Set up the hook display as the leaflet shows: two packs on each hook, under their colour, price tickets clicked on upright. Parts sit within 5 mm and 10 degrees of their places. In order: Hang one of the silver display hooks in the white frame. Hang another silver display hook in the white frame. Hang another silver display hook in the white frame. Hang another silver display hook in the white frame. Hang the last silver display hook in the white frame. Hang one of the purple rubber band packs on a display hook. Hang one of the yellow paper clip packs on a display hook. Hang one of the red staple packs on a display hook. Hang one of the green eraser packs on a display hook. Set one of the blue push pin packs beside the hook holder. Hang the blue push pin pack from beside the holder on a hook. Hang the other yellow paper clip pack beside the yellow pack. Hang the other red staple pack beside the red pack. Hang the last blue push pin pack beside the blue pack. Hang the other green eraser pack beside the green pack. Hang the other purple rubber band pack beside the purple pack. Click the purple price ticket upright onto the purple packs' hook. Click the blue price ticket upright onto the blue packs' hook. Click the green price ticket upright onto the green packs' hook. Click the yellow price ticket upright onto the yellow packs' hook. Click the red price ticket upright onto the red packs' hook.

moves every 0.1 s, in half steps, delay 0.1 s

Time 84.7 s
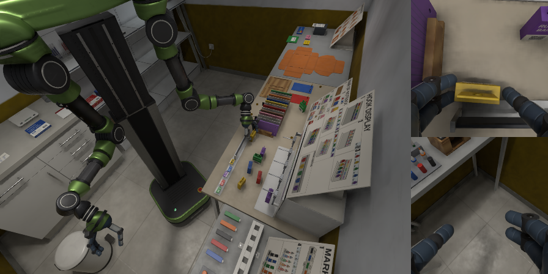C550 R379700284519577439405500470064t500459645i512540646m488540646e364658398 L549736442534591478444500417054t500536645i512465647m488465647e460659450

Lt500495500i500505500m500505500
Lt500495500i500505500m500505500
Lt500499500i500501500m500501500
Lt500494499i500505499m500505499
Lt500487497i500509498m500510498
Lt500483495i500513497m500513497
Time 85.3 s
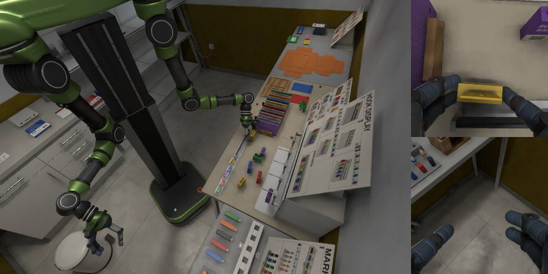C550 R379700284519577439405500470064t500459645i512540646m488540646e364658398 L549735442534591478444500417046t500532645i512469647m488469647e460659450

hold
L497490501t500484496i500514497m500515497
L497478501
L498456499
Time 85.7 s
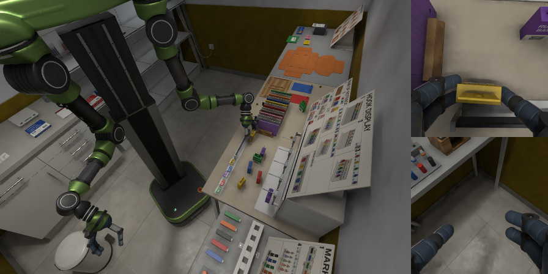C550 R379700284519577439405500470064t500459645i512540646m488540646e364658398 L549735442534591478444500417044t500530645i512469646m488469647e460659450

L502436497
L508416486
L517404473501498498500
L526400453503498499500
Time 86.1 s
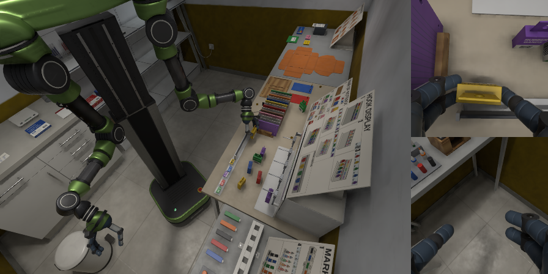C550 R379700284519577439405500470064t500459645i512540646m488540646e364658398 L550724441534591478444501417044t500530645i512470646m488469647e458659450

L535406435503496499500
L541416417
L541432406500496500500
L540448396498496499500
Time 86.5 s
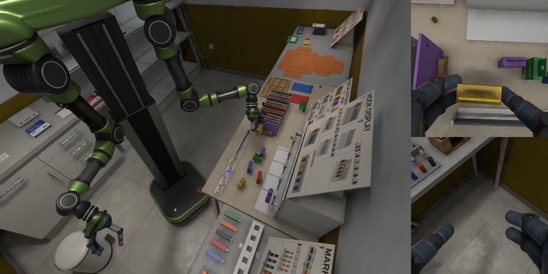C550 R379700284519577439405500470064t500459645i512540646m488540646e364658398 L556709429535592480446502416044t500530645i512470646m488469647e460659449

L535466388498494499500
L528490384
L521516384496496500500
L522538399
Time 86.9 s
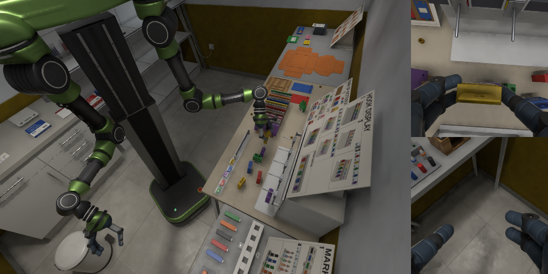C550 R379700284519577439405499470064t500459645i512540646m488540646e364658398 L562704410535592481448502414044t500530645i512470646m488469647e465658446

L529550422496498500500
L533550445496498500500
L534542467
L525528482
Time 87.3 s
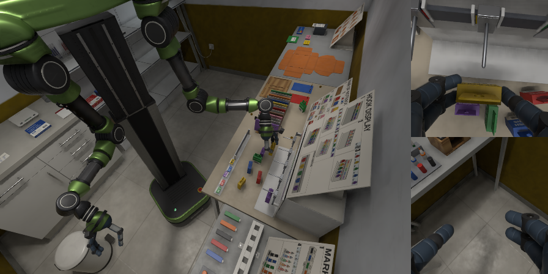C550 R379700284519577439405500470064t500459645i512540646m488540646e364658398 L567712397535591480450500414044t500530645i512470646m488469647e471657443

hold
L504502498
hold
hold
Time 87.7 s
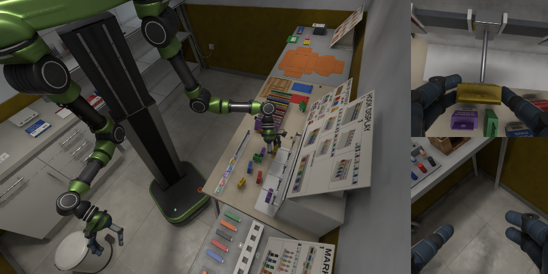C550 R379700284519577439405500470064t500459645i512540646m488540646e364658398 L570715395535591479450500413044t500530645i512470646m488469647e475656441

hold
L503500499502502501500
L508502495506502501500
L512502491
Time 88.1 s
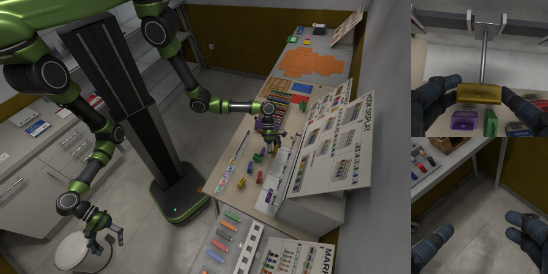C550 R379700284519577439405500470064t500459645i512540646m488540646e364658398 L570715395535591479449500414044t500530645i512470646m488469647e475656441

L516500489505502503500
L522498487
L525496485
L530496481
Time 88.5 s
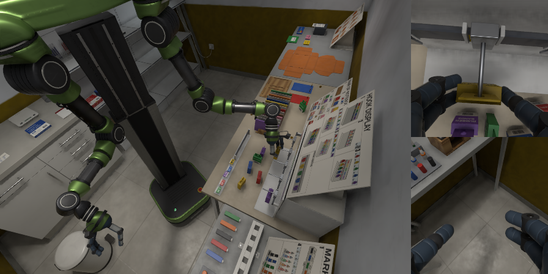C550 R379700284519577439405500470064t500459645i512540646m488540646e364658398 L573715393533592482449502414044t500530645i512470646m488469647e480654440

L532496482
L529496483
L523500486
L512500491
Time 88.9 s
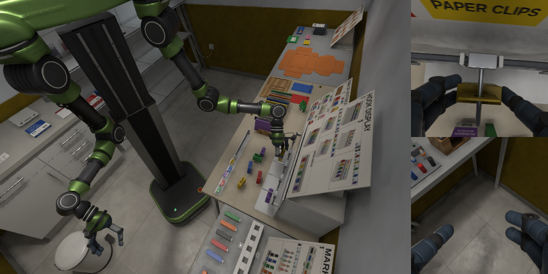C550 R379700284519577439405500470064t500459645i512540646m488540646e364658398 L579715390533593482448502414044t500530645i512470646m488469647e486651438

hold
hold
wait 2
L499498502
Lt500492499i500507499m500508499
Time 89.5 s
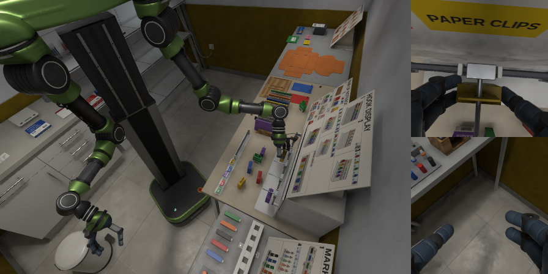C550 R379700284519577439405500470064t500459645i512540646m488540646e364658398 L580715389533592482448502414044t500530645i512470646m488469647e488650437

Lt500499500i500501500m500501500
Lt500501500i500498500m500498500
Lt500502500i500497500m500497500
Lt500503500i500496500m500496500
Lt500508500i500493500m500492500
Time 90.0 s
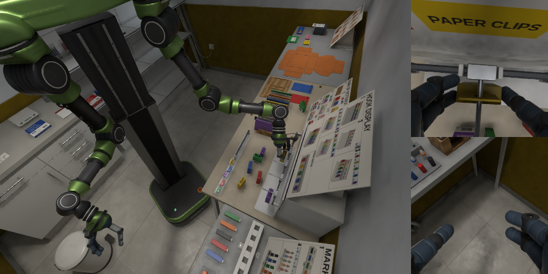C550 R379700284519577439405500470064t500459645i512540646m488540646e364658398 L580715389533592482448502414049t500533645i512467647m488467647e488650437

Lt500508500i500493500
Li500495500m500495500
hold
hold
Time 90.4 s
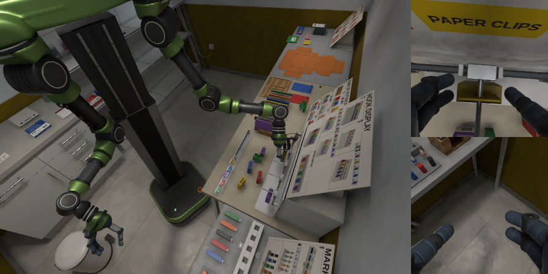C550 R379700284519577439405500470064t500459645i512540646m488540646e364658398 L580715389533592482448502414063t500541645i512461647m488460647e488650437

L490494505
L476488513
L454480526
L434468539
L421460553500494500500
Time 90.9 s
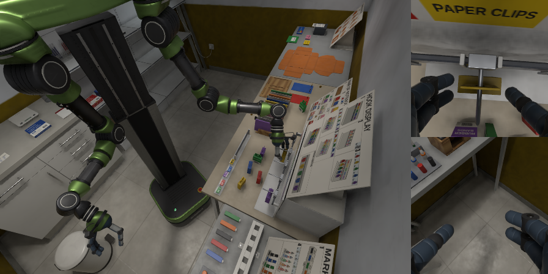C550 R379700284519577439405499470064t500459645i512540646m488540646e364658398 L577714391533592482448502414064t500541645i512460647m488460647e485652438

L420452566499486497500
L433450572501476498500
L451454573500468500500
L469458570500462500500
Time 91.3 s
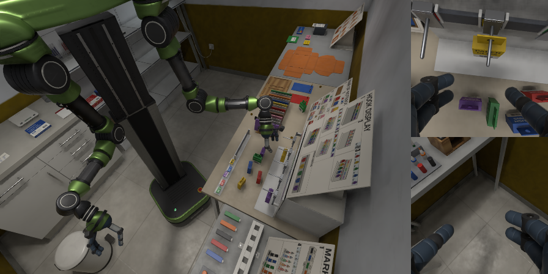C550 R379700284519577439405500470064t500459645i512540646m488540646e364658398 L565707401536592484454502411064t500541645i512460647m488460647e469657443

L477462568500460500500
L482462569500460500500
L482462569500460500500
L482460569501460498500
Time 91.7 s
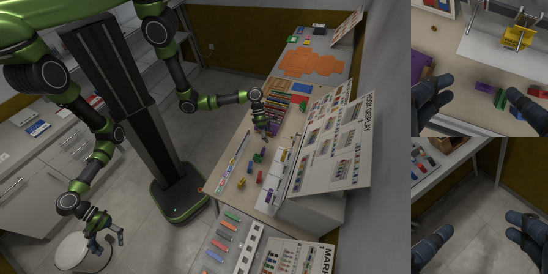C550 R379700284519577439405500470064t500459645i512540646m488540646e364658398 L561700412538592492475502403064t500541645i512460647m488460647e459659446

L480460567501460498500
L481460566501460498500
L481462566501460498500
L483462567501460498500
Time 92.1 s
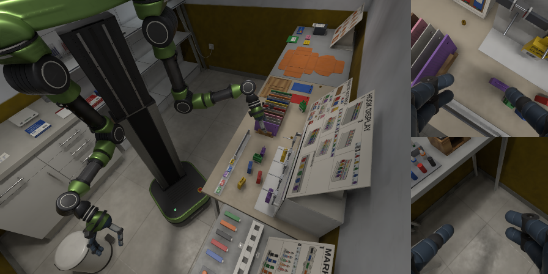C550 R379700284519577439405500470064t500459645i512540646m488540646e364658398 L558693424539592501498502400064t500541645i512460647m488460647e452660447

L482462569501460498500
L482462569500460500500
L482462569500460500500
L483462567500460500500
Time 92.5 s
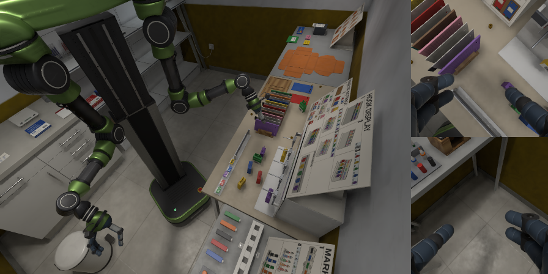C550 R379700284519577439405500470064t500459645i512540646m488540646e364658398 L555687436539592510521502402064t500541645i512460647m488460647e447660447

L483462567501460498500
L483462567501462498500
L482462569501462498500
L480462567500460500500
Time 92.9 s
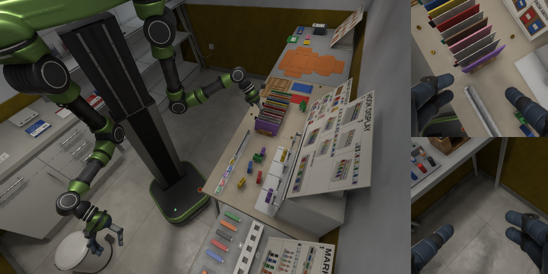C550 R379700284519577439405500470064t500459645i512540646m488540646e364658398 L552681447536592519543502410064t500541645i512460647m488460647e444660447

L482462569500460500500
L482462569500460500500
L485462568501460498500
L483462567501460498500
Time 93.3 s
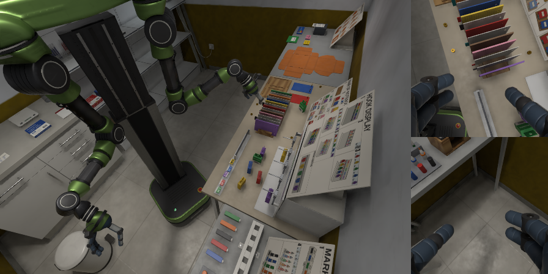C550 R379700284519577439405500470064t500459645i512540646m488540646e364658398 L549675459531592526563501422064t500541645i512460647m488460647e444659447

L483462567503460499500
L482460569503460499500
L484460570502460501500
L484462570500460500500
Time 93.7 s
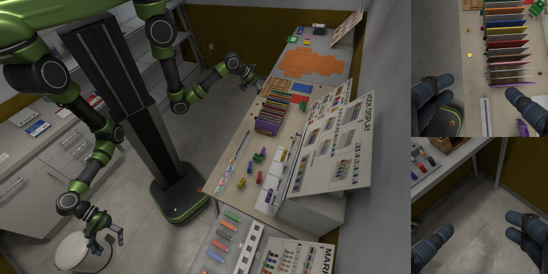C550 R379700284519577439405500470064t500459645i512540646m488540646e364658398 L547668470524591533579501439064t500541645i512460647m488460647e446660447

L485462568500460500500
L483462567501460498500
L483462567501460498500
L482462569501460498500
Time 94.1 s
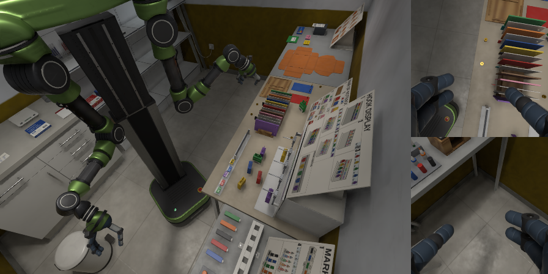C550 R379700284519577439405500470064t500459645i512540646m488540646e364658398 L544662482516591537591501459064t500541645i512460647m488460647e451660448

L484462570500460500500
L484462570500460500500
L485462568502462501500
L485464563503464499500
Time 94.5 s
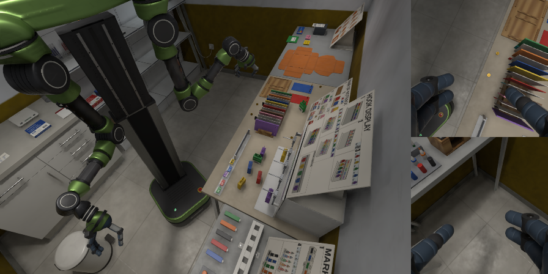C550 R379700284519577439405500470064t500459645i512540646m488540646e364658398 L541656493508591540598500481064t500541645i512460647m488460647e457659451

L486468554502468501500
L488476539500476500500
hold
hold
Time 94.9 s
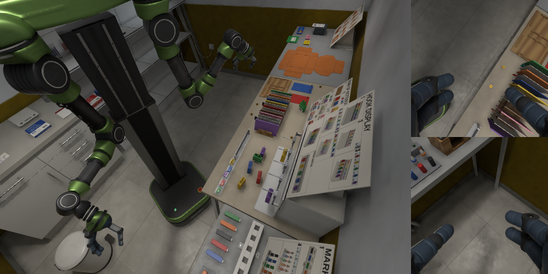C550 R379700284519577439405500470064t500459645i512540646m488540646e364658398 L539650503500591541600500500064t500541645i512460647m488460647e464658454

hold
hold
B499501499
B497504497
B493510494
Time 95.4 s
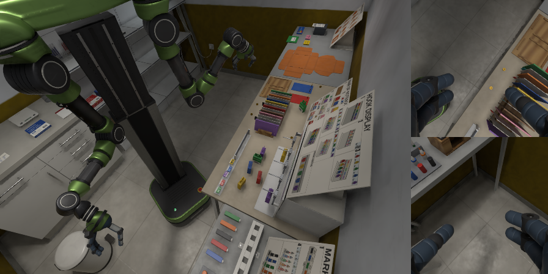C550 R379700284519577439405500470064t500459645i512540646m488540646e364658398 L539650504499591541600500502064t500541645i512460647m488460647e465658455

B488515491
B484521488
B480526485
B476531482
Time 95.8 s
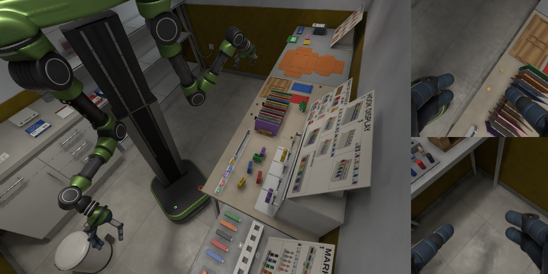C550 R377700291518577439404500472064t500459645i512540646m488540646e365658406 L542649506500591541600500500064t500541645i512460647m488460647e467658460

B473535479
B470539476
B467543474
B465547472
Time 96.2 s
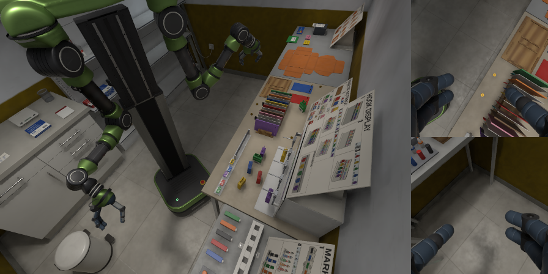C550 R374700309514577438402500478064t500459645i512540646m488540646e368658424 L551650515502591541600500494064t500541645i512460647m488460647e474658473

B462551470
B460554468
B458556467
B457558466
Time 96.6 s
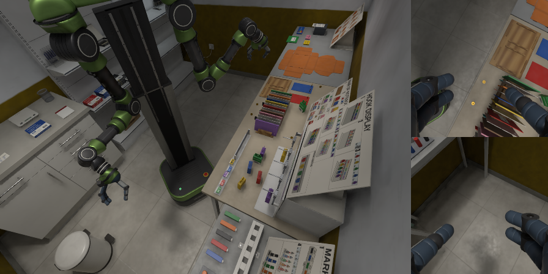C550 R371700336508577437401500486064t500459645i512540646m488540646e375658451 L565650526506591541599500485064t500541645i512460647m488460647e484658490

B455560465
B455561464
B454562463
B454562463
